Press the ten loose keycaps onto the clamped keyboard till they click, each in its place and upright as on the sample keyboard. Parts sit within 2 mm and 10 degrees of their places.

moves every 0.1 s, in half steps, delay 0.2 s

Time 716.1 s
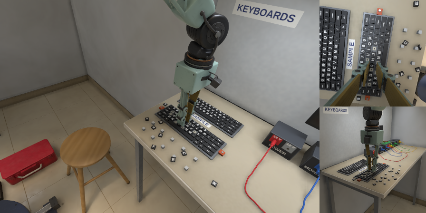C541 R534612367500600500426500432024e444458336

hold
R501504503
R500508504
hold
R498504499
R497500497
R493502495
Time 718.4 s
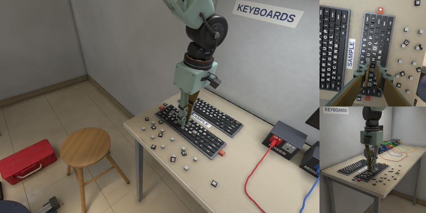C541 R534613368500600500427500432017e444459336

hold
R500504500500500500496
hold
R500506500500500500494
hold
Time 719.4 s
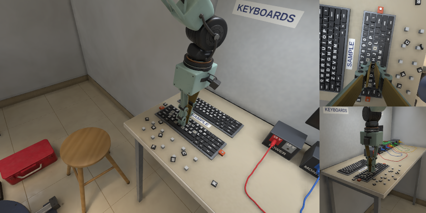C541 R534613368500600500426500432012e444459336

R498500499
R497498497
R497496497
R495496496
R495496496
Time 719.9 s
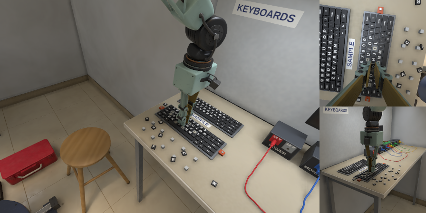C541 R534613368500600500427501432012e444459336

R493496495
R493498495
R493500495
R494500493
R492500492
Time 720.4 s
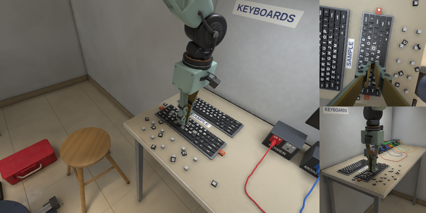C541 R533612367500600501427501432012e443457336

R492502492
R493502495
R495502496
R497502497
R498496499
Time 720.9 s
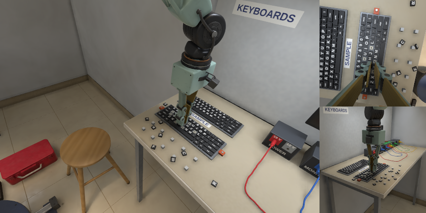C541 R532611366500600501427501432011e442455335

R500490500
R500488500
hold
hold
hold
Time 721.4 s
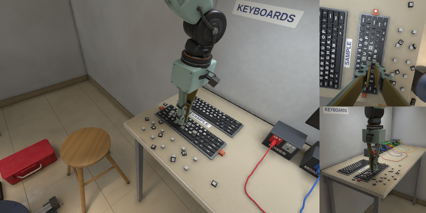C541 R531609365500600500427500432011e442454335

R501500503500512500514
R501500503500528500500
R502498501500552500500
R502496501500572500500
R502496501500582500500
R503498503500584500500
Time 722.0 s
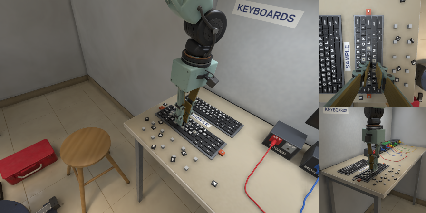C541 R531609366500600500414500448025e442454335

R503498503500584500500
R501496503500584500500
R502496501500584500500
R504496502500582500500
R504498502500574500500
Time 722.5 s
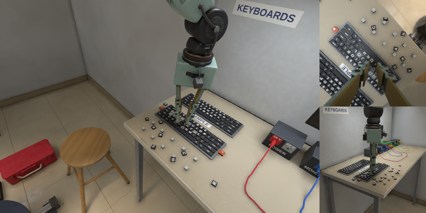C541 R532608366500600500403500522025e442454335

R501498503500556500500
R500502500500536500500
R500512500500516500500
R500522500
R500522500
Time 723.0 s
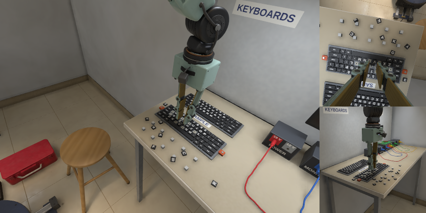C541 R532608367500600500431500572025e442454335

R500516500
hold
hold
hold
R500500500500500500486
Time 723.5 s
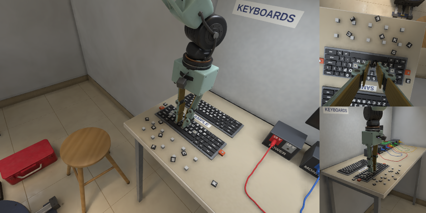C541 R533612367500600500432500573025e443457336

hold
hold
hold
R500500500500500500494
hold
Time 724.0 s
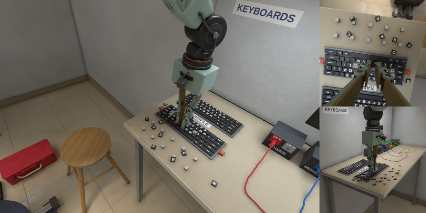C541 R533612367500600500432500573015e443457336

R500496500500500500494
R500482500
R502472496498498499500
R506478485496494500500
R512492468488486503500
R522500444478476506500
R529496423470466509500
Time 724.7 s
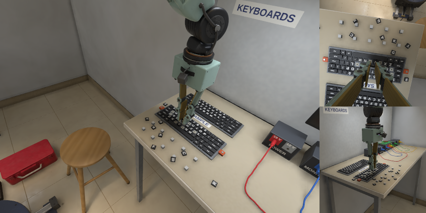C541 R533608365500600499431501572015e442455335

R535494410465460511500
R535498404464458513500
R538500403461458514500
R538502403462458518500
R536508407462462518500
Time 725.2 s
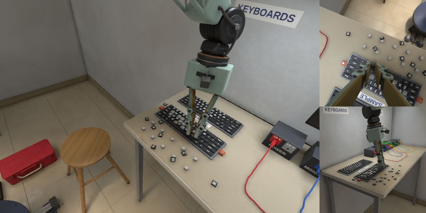C541 R540607346495597476412507547015e447465334

R532516416466466518500
R523528438473474512500
R514534463482484507500
R505530485
R502520496
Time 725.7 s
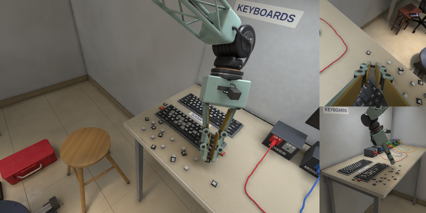C541 R549610324492586450401500516015e454485334

R500510500498498499500
R500506500500498500513
hold
hold
hold
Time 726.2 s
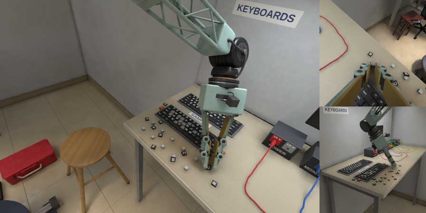C541 R549615322493584446401500512015e455490336

hold
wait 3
R500498500
R500494500
R500490500502502501500
R500490500507502499500
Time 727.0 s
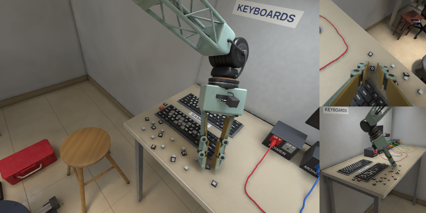C541 R549615322493584446401500512028e455490336

R500494496516500498500
R499496493528500497500
R499496493539500495500
R500494491546500494500
R500492491549500493500
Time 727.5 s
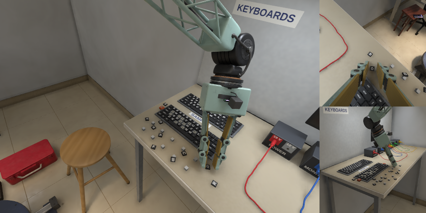C541 R549613322494589454401500513028e454482331

R500494489548500495500
R500494489544500495500
R501496492534500497500
R500498496522502499500
hold
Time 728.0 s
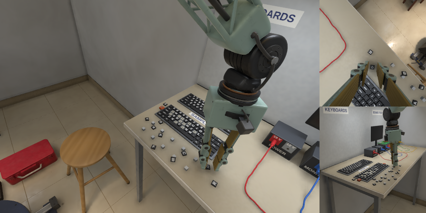C541 R549612319499599490401501512028e452463312

R500500500504500500500
hold
hold
hold
R501504507500500500497
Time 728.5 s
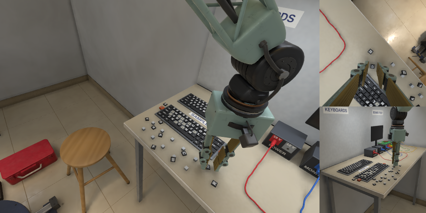C541 R549612319500600500401500513028e452461306

R501508512500498500500
R500512509
R501514503
R500516500
R500518500
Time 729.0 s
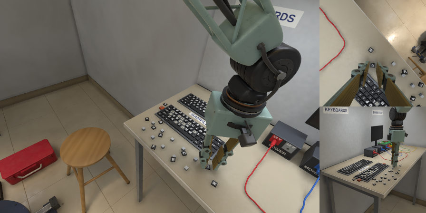C541 R549613320500600500401500512025e452462307

R500512500
hold
hold
R500500500500500500487
hold
hold
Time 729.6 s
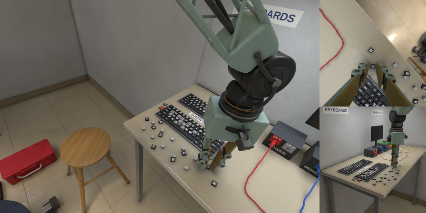C541 R549616320500600500401500512025e453464307

hold
R500498500
R500488500500500500496
R498478504
R494472515500504500500
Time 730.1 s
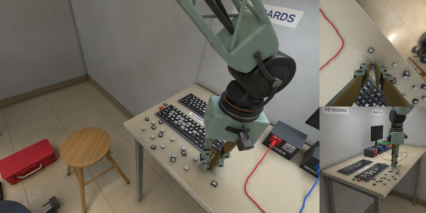C541 R549616320500600500401500512015e453464307

R488476532500510500500
R477482562500520500500
R465488590499528502500
R460496607499532502500
R457498612500534500500
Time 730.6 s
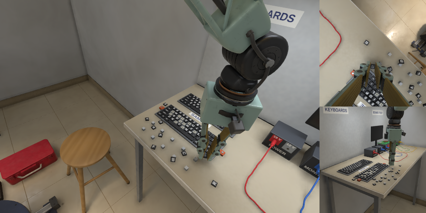C541 R546610329500600500403500522015e450459311

R458500615502534501500
R457498614502534501500
R457502614502536501500
R457500614502536501500
R459502609502534501500
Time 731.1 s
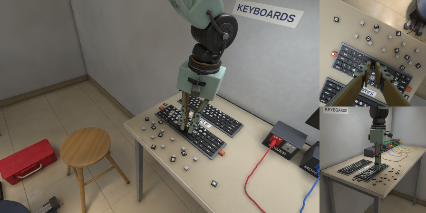C541 R533610362501600499416501555015e443455333

R463506600502530501500
R472510573504522502500
R482510547504514502500
R491512520
R498512505
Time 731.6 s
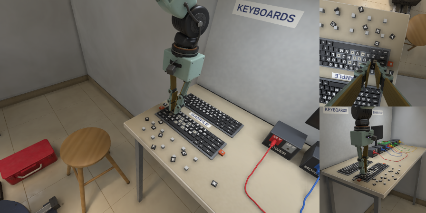C541 R525611384500600499431501572015e438456346

R503510499
R503506499
hold
hold
R500500500500500500510
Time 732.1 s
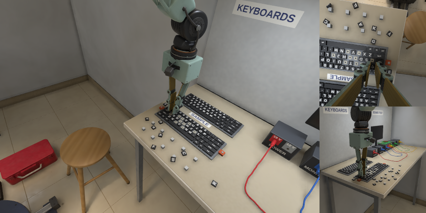C541 R525613385500600500432500573015e439457347

R500500500500500500505
hold
hold
hold
R500498500
